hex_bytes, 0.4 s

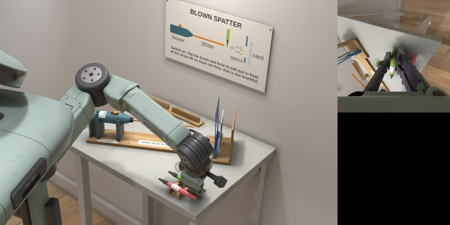R 102 924 1171, 10 85 52, -50 49 -71, 13. Base. Camera 956, 1 50 86, 100 -2 0

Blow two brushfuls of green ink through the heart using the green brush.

7036866B286794157BEF0800800800
